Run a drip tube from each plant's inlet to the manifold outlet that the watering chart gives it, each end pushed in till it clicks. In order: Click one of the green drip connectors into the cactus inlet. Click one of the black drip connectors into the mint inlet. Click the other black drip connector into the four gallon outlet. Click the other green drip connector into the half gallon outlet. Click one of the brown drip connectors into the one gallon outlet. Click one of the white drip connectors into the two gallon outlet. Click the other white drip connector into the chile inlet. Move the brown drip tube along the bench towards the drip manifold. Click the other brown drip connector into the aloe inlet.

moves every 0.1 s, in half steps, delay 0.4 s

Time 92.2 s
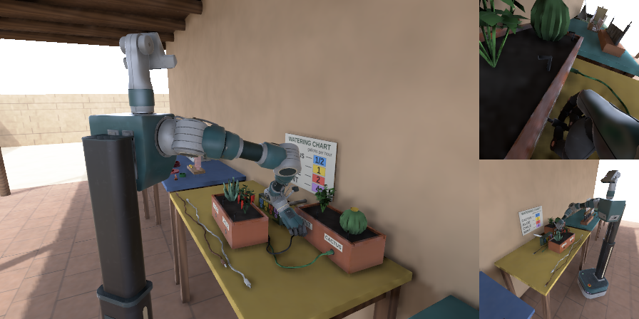C513 R565650511533593514538500408001t517535606i518558607m506545563r490543555l478542551e537552467

hold
R504496502
hold
hold
R503498500
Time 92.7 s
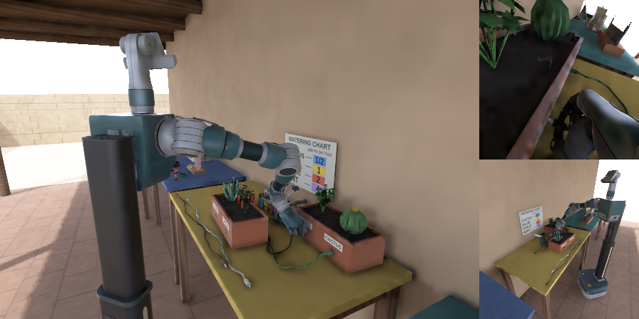C513 R565649511533594514538500408001t517535606i518558607m506545563r490543555l478542551e537551467

hold
R503496500t505515493i504484488
R504492502500504500500
hold
R504494502500504500500t504515493
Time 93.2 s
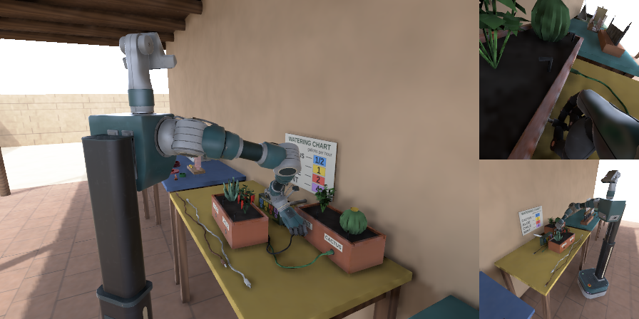C513 R565649511533593514538500408001t517535606i518558607m506545563r490543555l478542551e537552467

R504496499
R507496500502504499500
R508496501
hold
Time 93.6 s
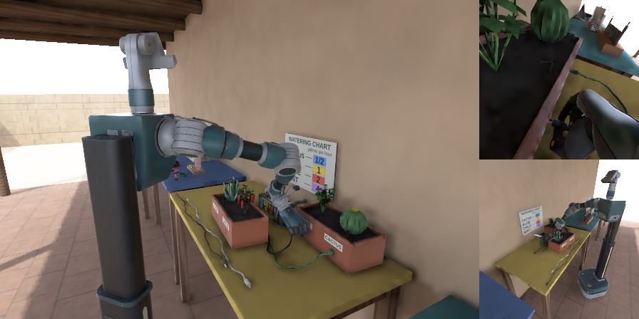C513 R566649512533594513537500407001t518535606i519557607m506545563r490543555l478542551e536551467

hold
hold
R508496501496502505500
R512496503494500509500
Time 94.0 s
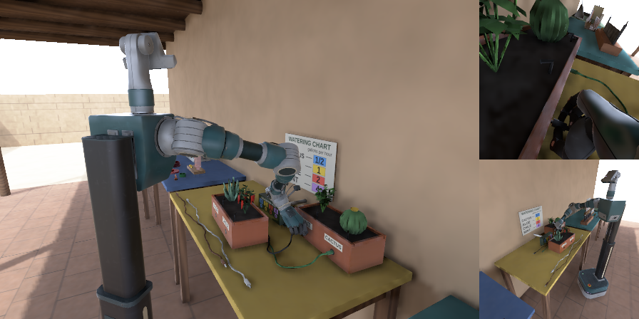C513 R566649512533594513535500406001t517535606i518557607m506545563r490543555l478542551e536552468

R512496503500494503500
R511498502506488491500
R510500500507498482500
R510500503507512482500
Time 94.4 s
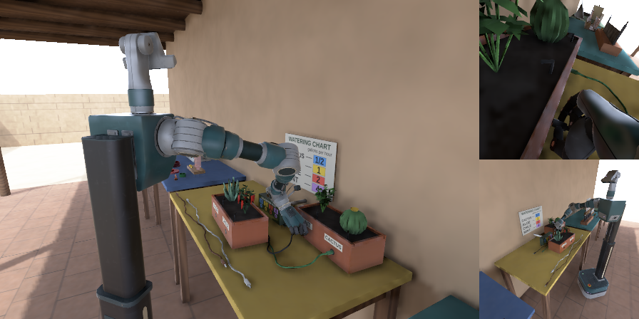C513 R566649512532594512535500406001t517535606i519557607m506545563r490543555l478542551e536552468

R509498506502520493500
R508496504499518506500
R508496501497506512500
R507494500496494511500
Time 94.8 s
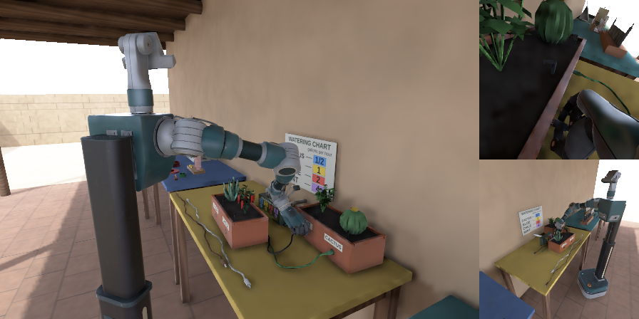C513 R567649512534593514539500408001t517535606i519557607m506545563r490543555l478542551e536552468

R507496500498492504500
R507498500500494497500
R507498500502498496500
hold
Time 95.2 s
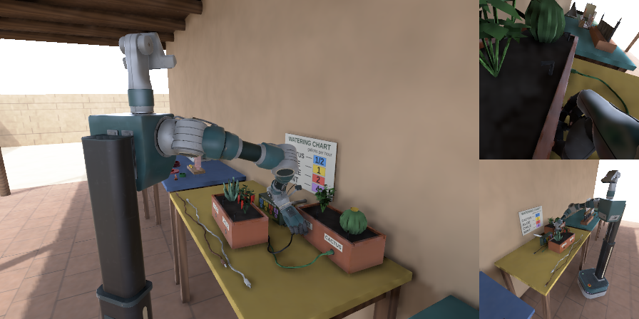C513 R567649513535593511530500404001t517535606i518558607m506545563r490543555l478542551e535553470

hold
R502498499502498496500
R498498497502496493500
R494498495502496493500
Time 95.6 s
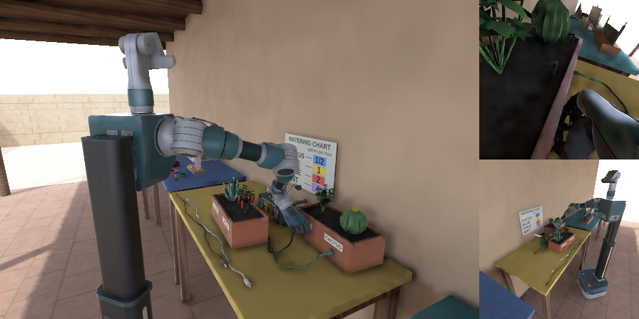C513 R567649513533594512534500406001t517535606i518558607m506545563r490543555l478542551e536552469

R492498493502496493500
hold
R494498495
hold
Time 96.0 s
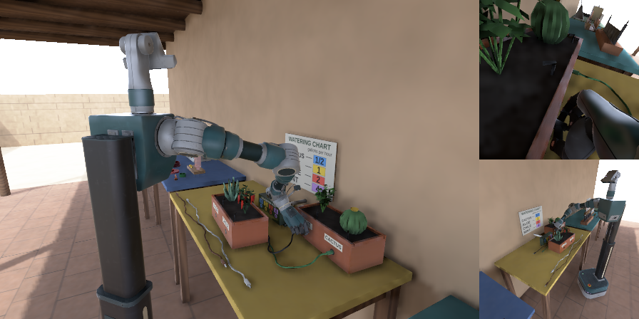C513 R567649513536592513536500407001t518535606i519557607m506545563r490543555l478542551e536552468

hold
Rt502508497i502491495
Rt499500500i500499500
Rt500499500i500501500
Rt500498500i500502500
R496500498t500498501i500503500
Rt500497500
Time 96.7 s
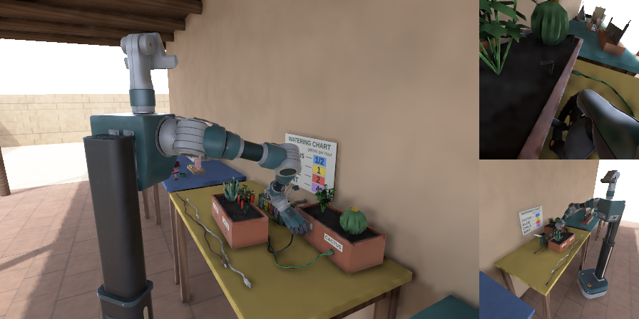C513 R567649512537592515537500407002t519535606i519557607m506545563r490543555l478542551e536552467

Rt499494500i499506500m500499504r500499504l500500502
Rm500499506l500499503
Rt499498499i499504500m500500506r500498507l501498506
Rm500500506r500499504
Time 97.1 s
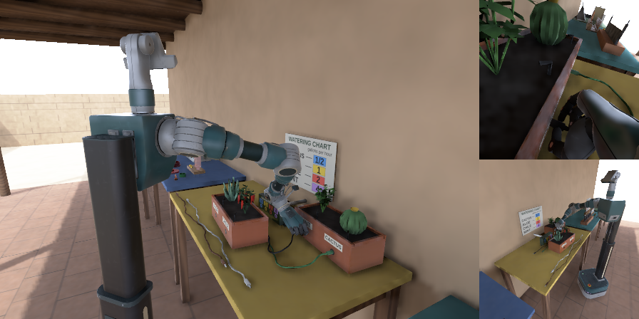C513 R567649512538592515537500407005t519532607i519559607m506545563r490543555l478542551e536552467

Rm500500505l500500503
Rm500499504r500500502l500500502
hold
Rr500500502
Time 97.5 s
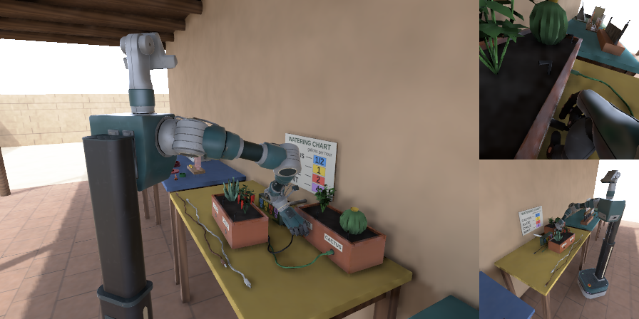C513 R567649512538592515537500407013t518527607i518565607m506544568r490541560l478540554e536552467

R494486499t499497500i499503500m500500501r500500502l500500501
R490466497
R489444496
R488430494i500501500
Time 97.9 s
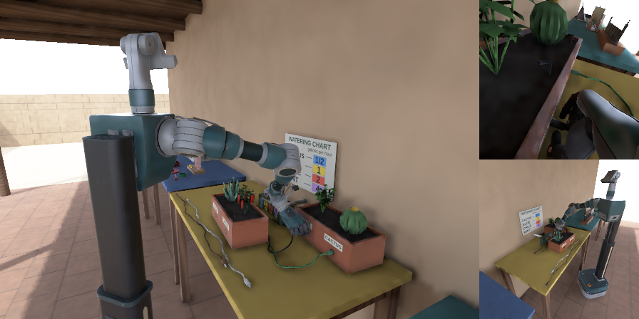C513 R567649512538592515537500407012t518527606i517566607m506543573r490541564l479540558e536552467

R492414496
R493402498
R496394498
R497392500
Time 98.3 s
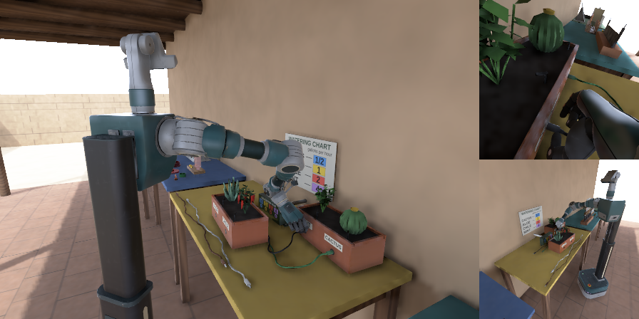C513 R565641512538591515537500407017t517524606i517569608m506543574r490541566l478540559e538548465

R497394500e510456473
R497400500e508458477
R497418500
R499440498
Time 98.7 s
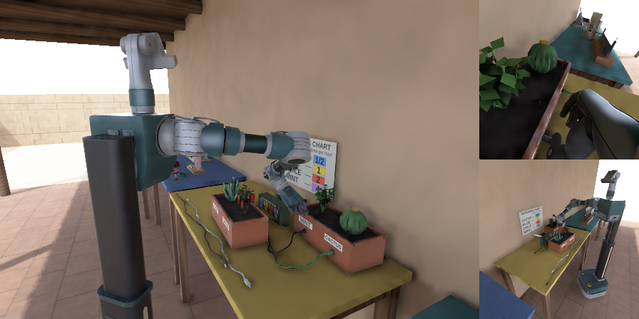C513 R565621511538591515537500407017t517524606i517569608m506543574r490541566l478540559e542539458

R497464500
R497484500
hold
hold
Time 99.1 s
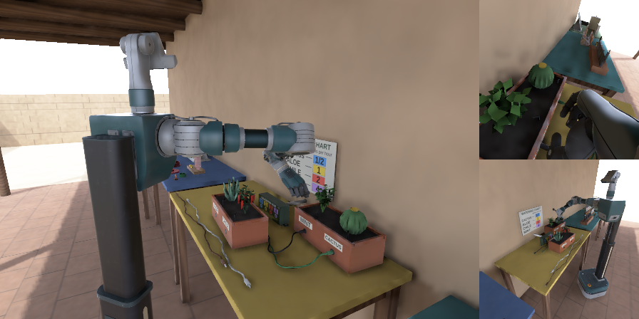C513 R565602512537592515537500407017t517524606i517569608m506543574r490541566l478540559e544531453

R498498497
R498488497e500490497
R496474498e500474500
R497462500e500462500
R496464501e500464500
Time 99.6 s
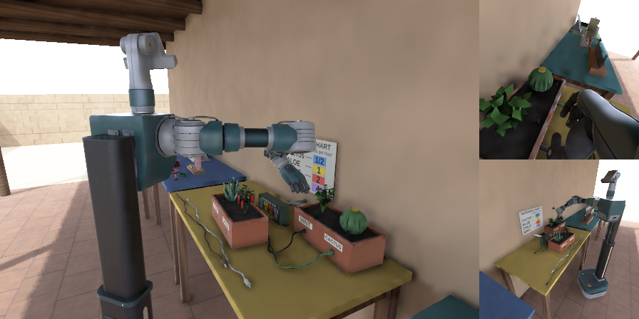C513 R565599512537592514537500407017t517524606i517569608m506543574r490541566l478540559e544530452

R497476500e500478500
hold
hold
hold
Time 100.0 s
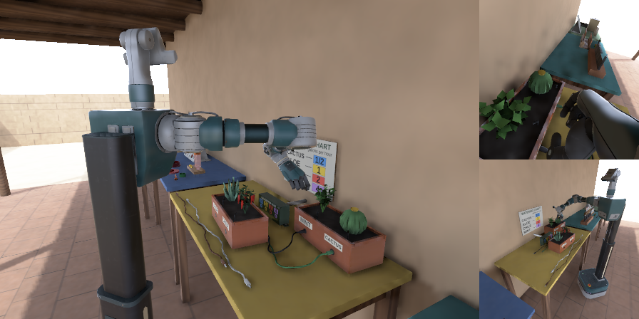C513 R565594511538592515537500407017t517524606i517569608m506543574r490541566l478540559e544525452

hold
hold
R496498498 B503505500
B508514500
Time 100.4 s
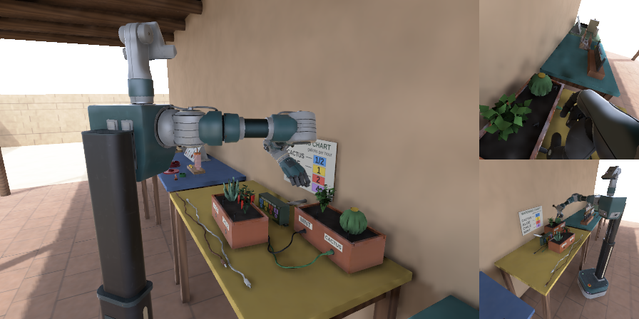C513 R565591512537592515537500407017t517524606i517569608m506543574r490541566l478540559e544522452

B515524499
B520534499
B526542499
B530549500
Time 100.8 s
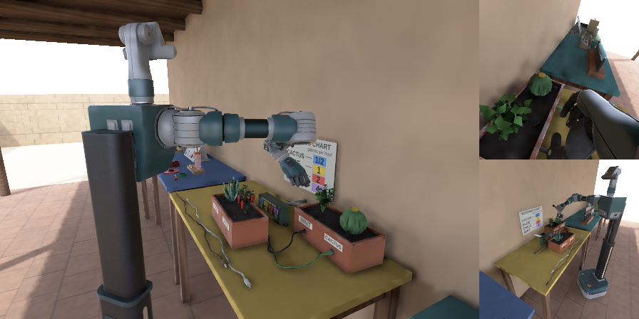C513 R564591512537592515536500407017t517524606i517569608m506543574r490541566l478540559e544522452

B533554499
B534557499
B536559499
B536559499
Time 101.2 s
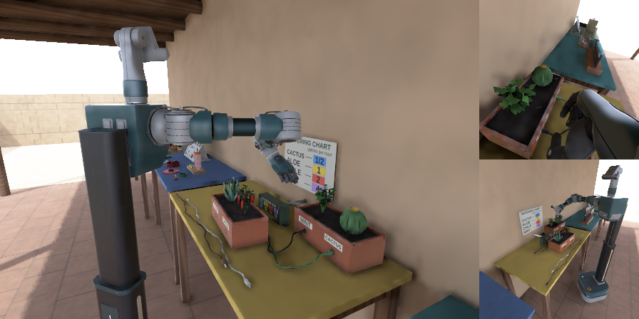C513 R553591526538592514536500407017t517524606i517569608m506543574r490541566l478540559e534522464

B535558499
B533554499
B530549499
B526542499
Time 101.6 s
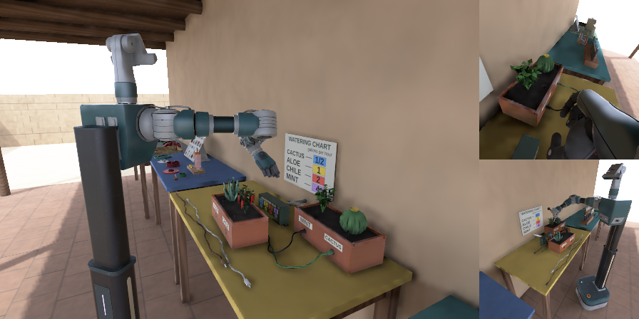C513 R536591548538592514536500407017t517524606i517569608m506543574r490541566l478540559e518522485

B521534499
B515525499
B509516499
hold
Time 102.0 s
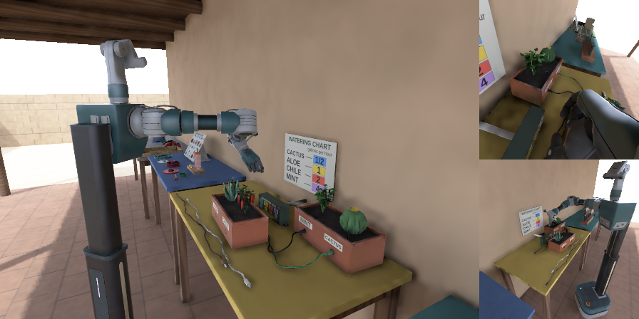C513 R521591568538592514536500407017t517524606i517569608m506543574r490541566l478540559e502522506

hold
hold
hold
hold
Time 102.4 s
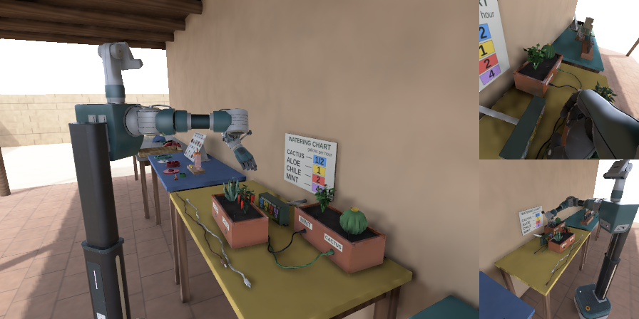C513 R514591576538592514535500407017t517524606i517569608m506543574r490541566l478540559e493522516

hold
hold
hold
hold
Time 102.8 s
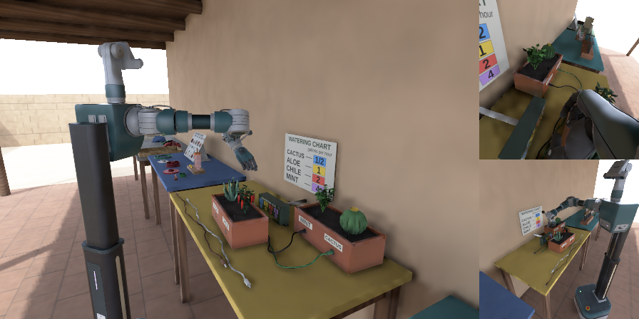C513 R515591575538592514536500407017t517524606i517569608m506543574r490541566l478540559e493522516

hold
R497498500500498500500
R497502502498492501500
R495506506500484503500
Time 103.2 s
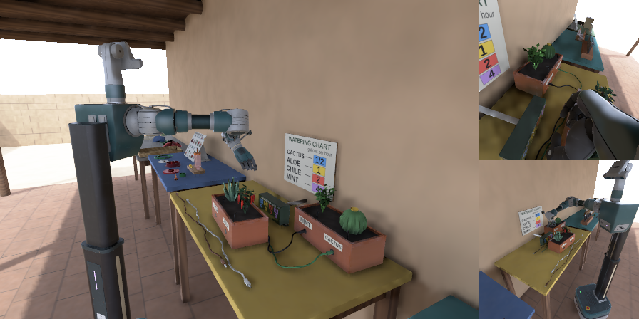C513 R515591576538592514536500407017t517524606i517569608m506543574r490541566l478540559e493522516

R494512509498474504500
R495516514498466507500
R496518515495462506500
R496518518495460506500
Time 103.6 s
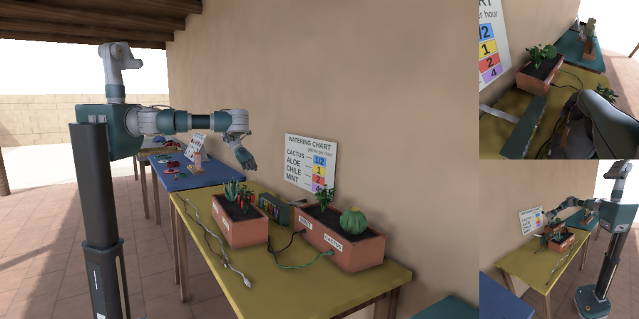C513 R515592576537592515539499408017t517524606i517569608m506543574r490541566l478540559e493522516

R494522519495460506500
R494526522495462506500
R493532528494462505500
R491534532495462504500
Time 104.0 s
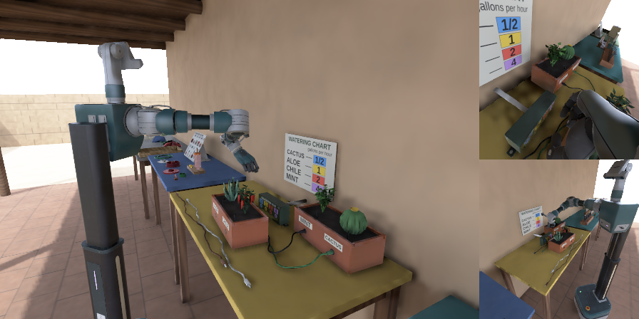C513 R514596580528594520560499420017t517524606i517569608m506543574r490541566l478540559e493523514

R489538536495462504500
R489542538495462504500
R488546541492462503500
R488550544492462503500
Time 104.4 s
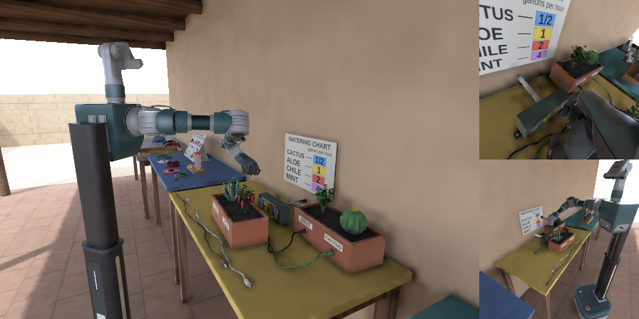C513 R513602585517596522580499440017t517524606i517569608m506543574r490541566l478540559e493524514

R488552547494460502500e492514539
R487554550494460502500
R486556551493462500500
R484560552493462500500
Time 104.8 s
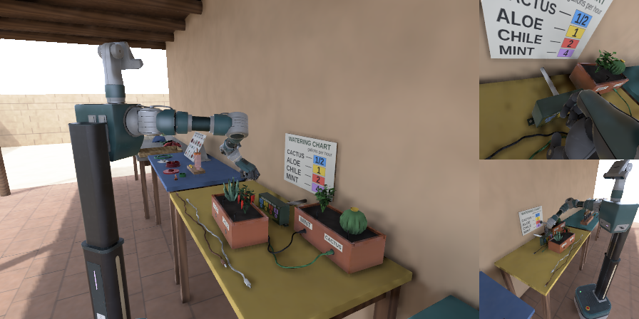C513 R511612594509597521593500464017t517524606i517569608m506543574r490541566l478540559e493526519

R485562556493462500500
R486564558492462499500
R485562556493464498500
R486558551493466498500
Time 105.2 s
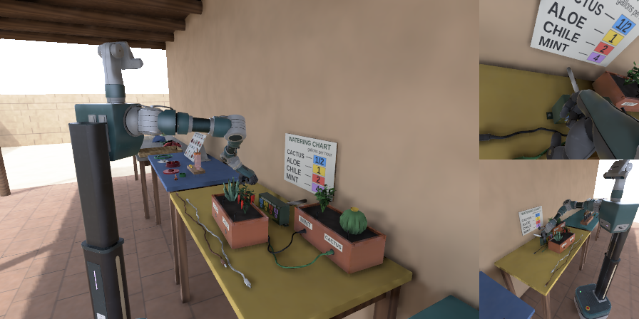C513 R508624604502599516600500491017t517524606i517569608m506543574r490541566l478540559e490530527

R489546538496474498500
R492530526498484497500
R495512514499492498500
R495502504
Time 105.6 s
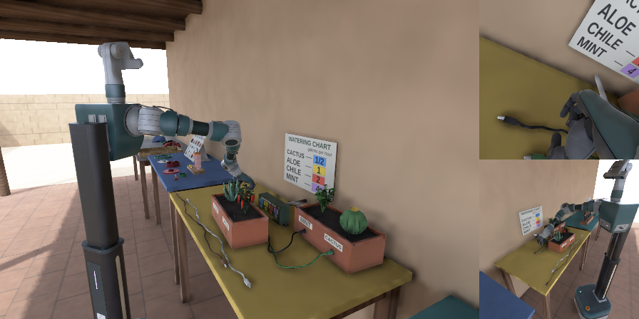C513 R506637616498599510598500518017t517524606i517569608m506543574r490541566l478540559e485537539

hold
hold
hold
hold
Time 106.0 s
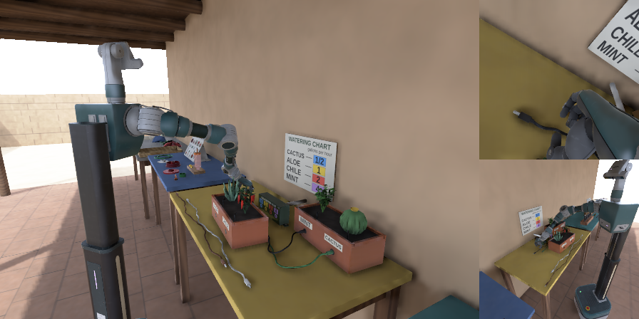C513 R504643621498600507596500529017t517524606i517569608m506543574r490541566l478540559e481542545

R499498498
hold
R499498498
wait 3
R492506513500498500500
R487516530500496500500
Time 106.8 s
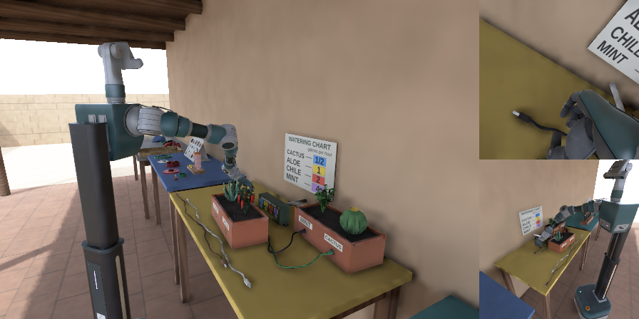C513 R505643621498600507596500529017t517524606i517569608m506543574r490541566l478540559e481542545

R482526543502496499500
R482530549502496499500
R484530542500496500500
R487528530500496500500
R492526516
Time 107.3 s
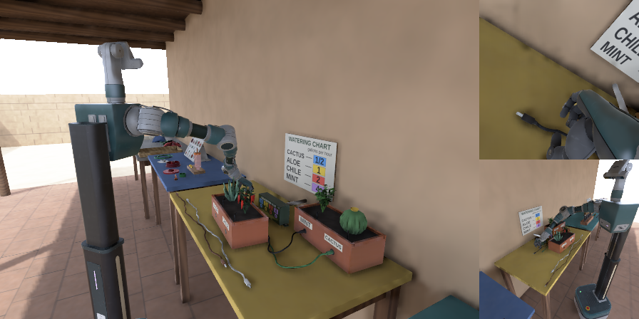C513 R504645624497600507595500530017t517524606i517569608m506543574r490541566l478540559e479544548

R496524505
R497522500
R496520498
R496510498
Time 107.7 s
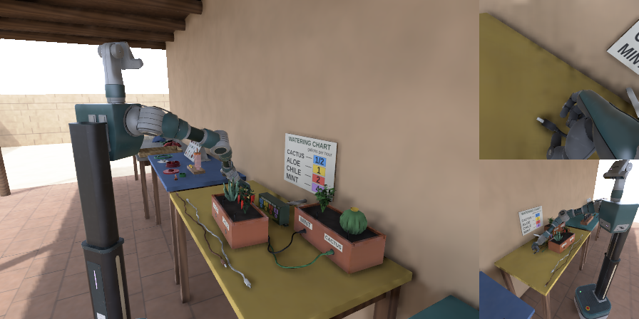C513 R501652633497600507595501533017t517524606i517569608m506543574r490541566l478540559e470551556

R498502497
hold
hold
R496500498
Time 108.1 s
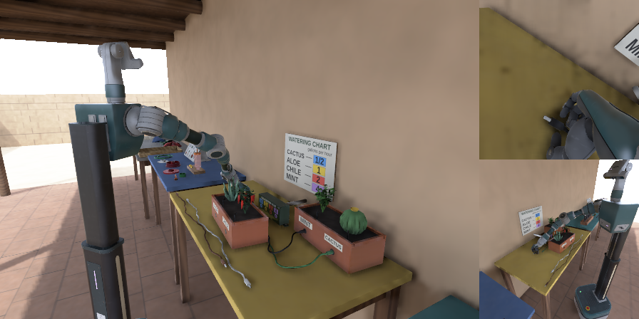C513 R501657634497600507594501533017t517524606i517569608m506543574r490541566l478540559e466556558

R496504498
R496504498
hold
hold
Rt500502501i500498501
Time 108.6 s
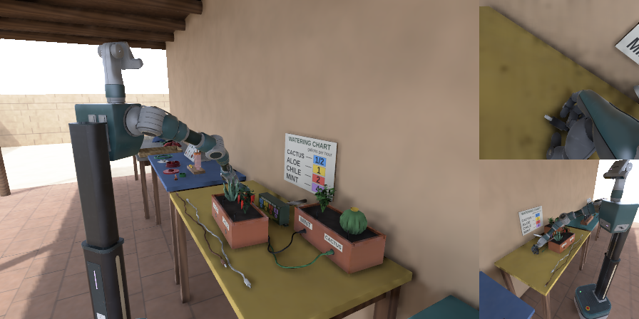C513 R501658634497600507594500533017t517524606i517569607m506543574r490541566l478540559e465556558

Rt500505501i500496501
hold
Ri501495500
Ri501495500
Rt501502500i501495500
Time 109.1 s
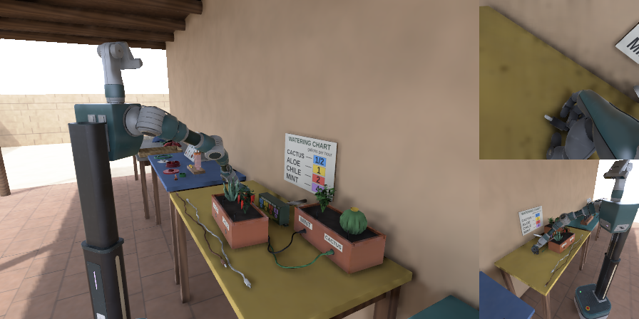C513 R501658634497600508594500533017t517524606i517568607m506543574r490541566l478540559e464557558

Rt501503500i500495500
Rt501504500i500496500
Rt500504500i500496500
Rt500504500i500496500
